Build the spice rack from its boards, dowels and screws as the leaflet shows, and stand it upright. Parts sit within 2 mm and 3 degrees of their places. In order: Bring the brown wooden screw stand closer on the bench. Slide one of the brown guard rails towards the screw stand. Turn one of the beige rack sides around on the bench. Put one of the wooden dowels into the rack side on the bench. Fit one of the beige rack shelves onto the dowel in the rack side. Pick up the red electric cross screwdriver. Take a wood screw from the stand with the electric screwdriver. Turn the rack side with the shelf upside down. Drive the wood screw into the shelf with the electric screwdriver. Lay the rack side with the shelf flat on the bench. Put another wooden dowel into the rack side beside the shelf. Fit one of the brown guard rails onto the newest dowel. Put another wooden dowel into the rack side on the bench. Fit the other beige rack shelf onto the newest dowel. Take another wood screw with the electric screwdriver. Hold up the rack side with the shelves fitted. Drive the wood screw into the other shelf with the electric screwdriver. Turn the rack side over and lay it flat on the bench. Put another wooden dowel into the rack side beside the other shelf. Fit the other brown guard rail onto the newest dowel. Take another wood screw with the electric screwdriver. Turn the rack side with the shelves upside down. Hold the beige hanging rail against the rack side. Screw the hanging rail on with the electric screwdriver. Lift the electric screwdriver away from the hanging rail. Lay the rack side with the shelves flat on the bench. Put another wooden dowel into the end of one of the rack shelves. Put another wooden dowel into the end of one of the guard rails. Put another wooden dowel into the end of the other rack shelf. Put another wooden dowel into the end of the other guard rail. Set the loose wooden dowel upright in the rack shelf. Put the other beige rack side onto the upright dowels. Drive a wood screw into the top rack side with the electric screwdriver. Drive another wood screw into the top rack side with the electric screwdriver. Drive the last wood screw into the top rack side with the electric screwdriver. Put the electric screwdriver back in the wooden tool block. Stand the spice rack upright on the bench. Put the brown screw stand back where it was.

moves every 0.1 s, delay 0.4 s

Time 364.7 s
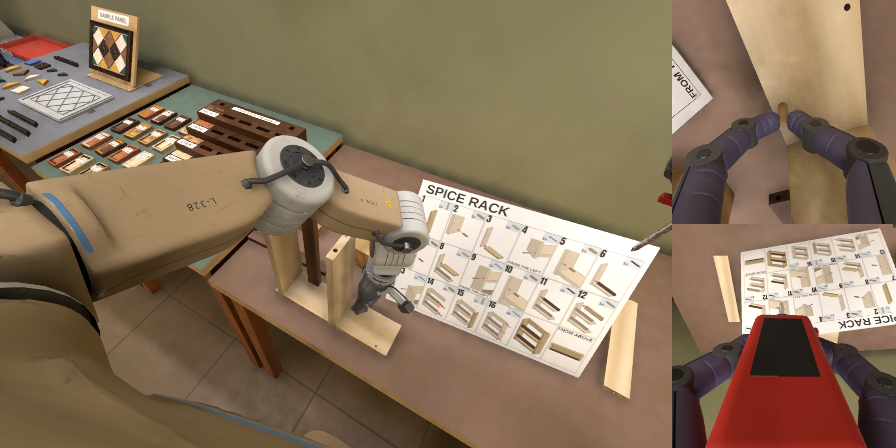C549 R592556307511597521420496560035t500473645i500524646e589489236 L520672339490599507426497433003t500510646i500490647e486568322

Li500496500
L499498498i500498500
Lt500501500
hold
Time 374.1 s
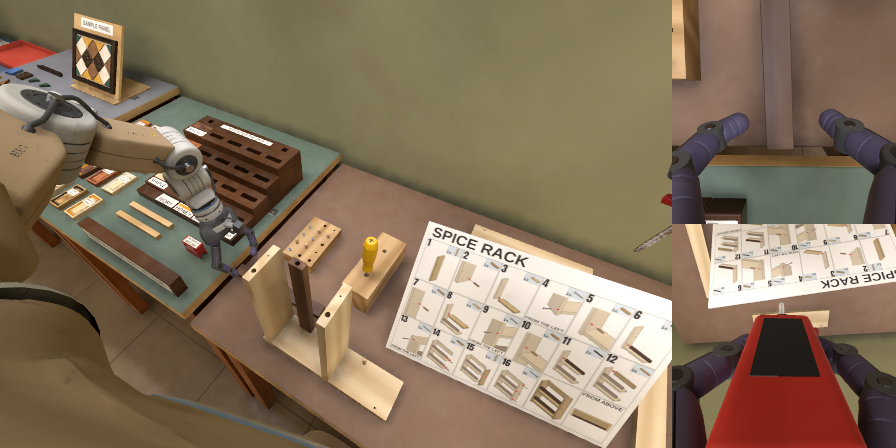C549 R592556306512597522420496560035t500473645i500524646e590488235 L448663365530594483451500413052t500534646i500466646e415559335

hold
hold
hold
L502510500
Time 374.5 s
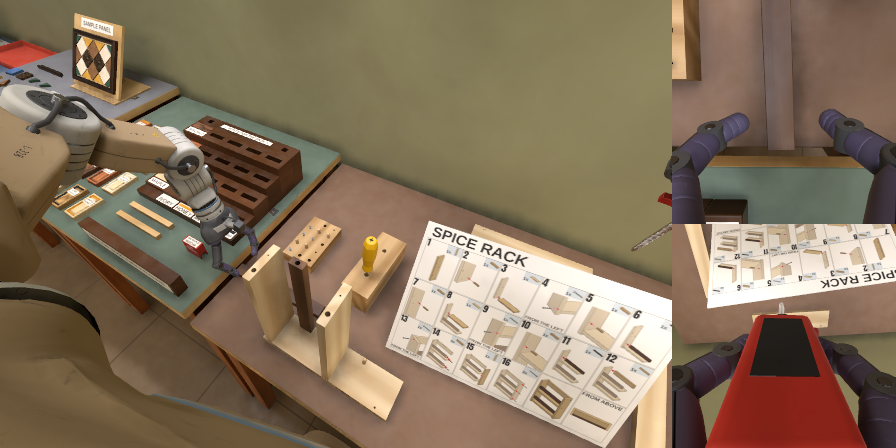C549 R592556307512597521420496560035t500473645i500524646e590489235 L448664364530594483451499413052t500534646i500466646e415559334

L503521502
L503525502501501500500
L502523501
L501519499
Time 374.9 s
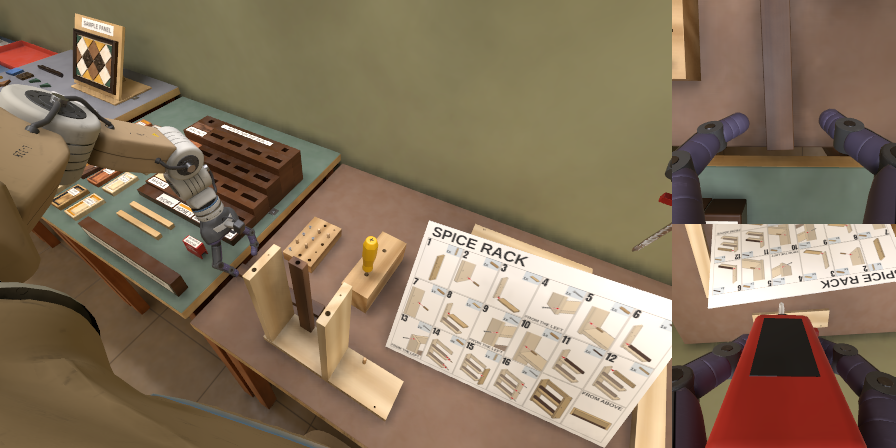C549 R592556307512597521420496560035t500473645i500524646e590489236 L448665365530594483451499413052t500534646i500466646e417560335

L500514498
L500508498
hold
hold
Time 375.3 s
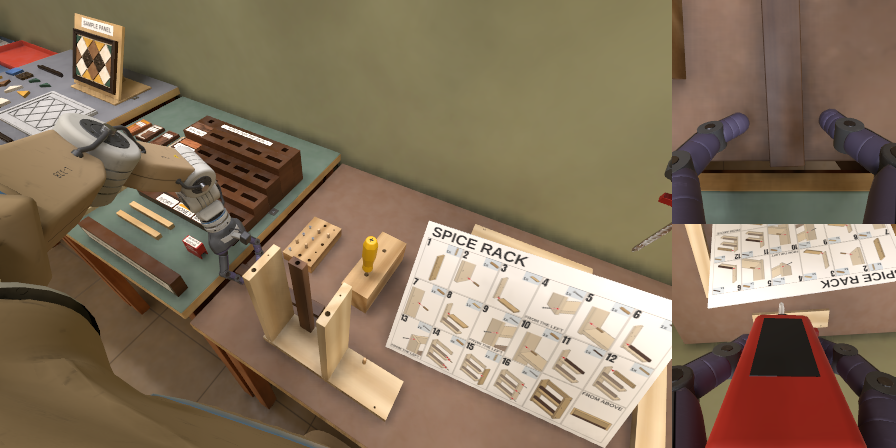C549 R592556307512597521420496560035t500473645i500524646e590489235 L449676366530594483450500413052t500534646i500466646e425570334

hold
Lt500495500i500505500
hold
hold
Lt500495500i500505500
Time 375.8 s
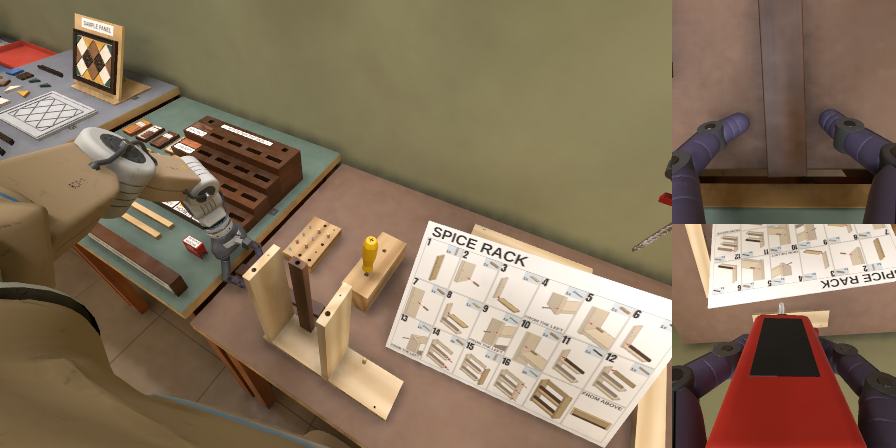C549 R592556307512597521420496560035t500473645i500524646e590489235 L449679366530594483450500413052t500534646i500466646e427572334

Lt500495500i500505500
Lt500495500i500505500
Lt500495500i500505500
Lt500495500i500505500
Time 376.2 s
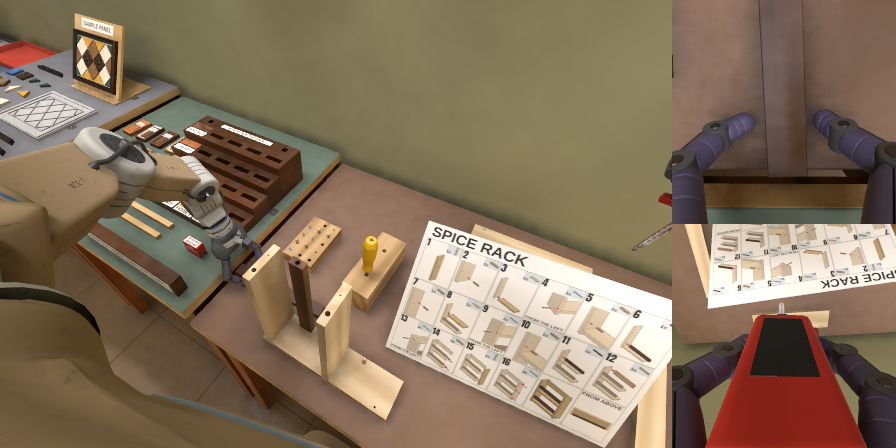C549 R592556307512597521420496560035t500473645i500524646e590489235 L449679366530594483450500413042t500529646i500471646e426572334

Lt500495500i500505500
Lt500495500i500505500
Lt500498499i500503499
Lt500495498i500508497
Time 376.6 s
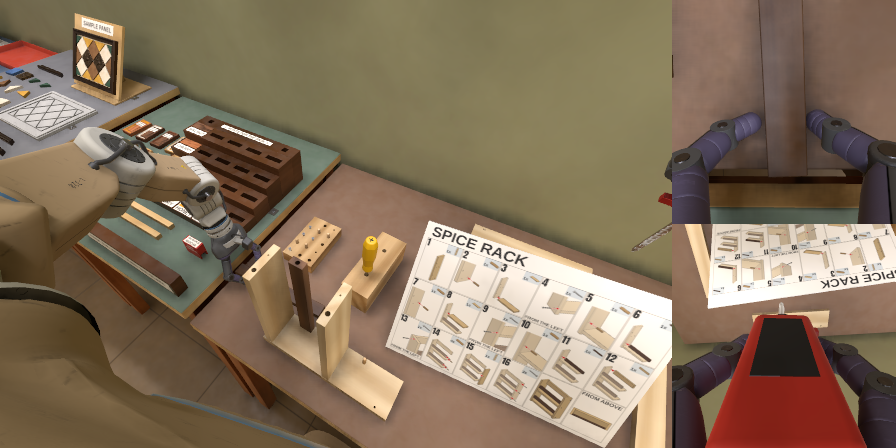C549 R592556307512597521420496560035t500473645i500524646e590489235 L449679366530594483450500413030t500523646i500477646e426572334

Lt500492497i500514495
Lt500491497i500514495
Lt500490497i500514496
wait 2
L502492497
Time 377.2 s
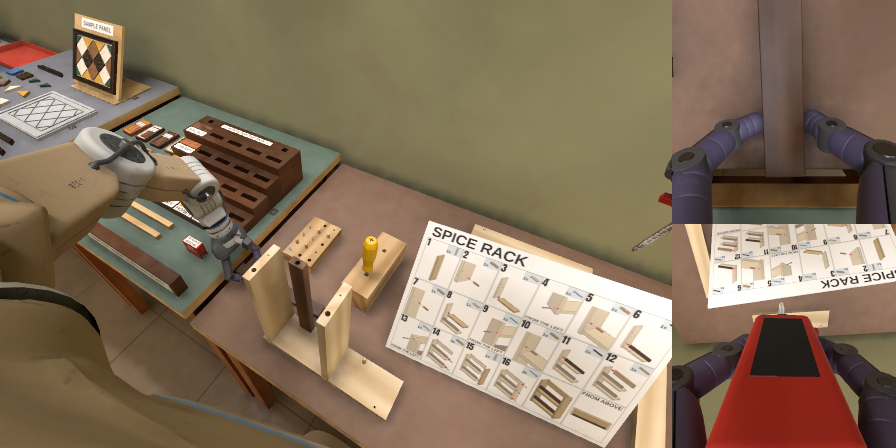C549 R592556307512597521420496560035t500473645i500524646e590489235 L449679366530594483450500413025t500521646i500479646e427572334

L505485496
L508477494
L510471492
L512464491
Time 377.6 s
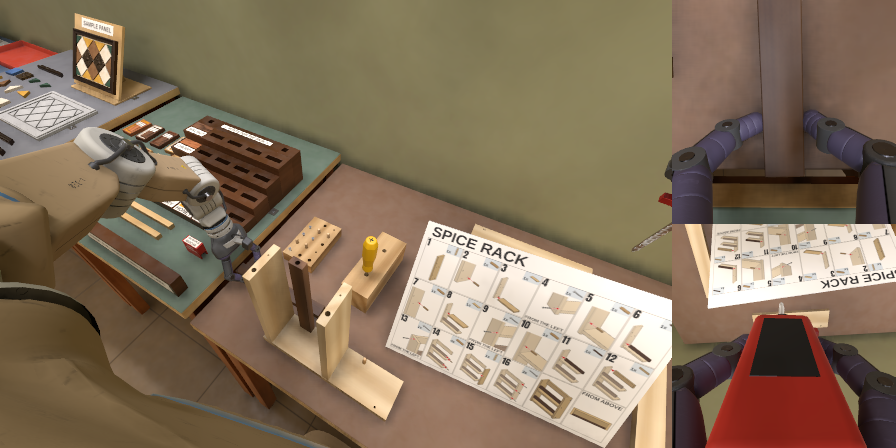C549 R592556307512597521420496560035t500473645i500524646e590489235 L449678366530594483450500413025t500520646i500479646e426571334

L515458490
L516455489e486472501
L516455489e490474501
L516455489
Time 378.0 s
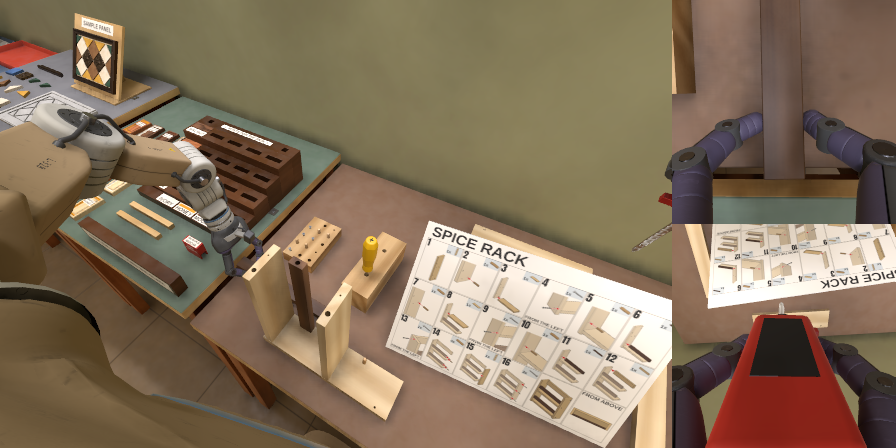C549 R592556307512597521420496560035t500473645i500524646e590489235 L453667364529594484451501413025t500520646i500479646e418562335

L517454489
L518456489
L519457488
L521456487
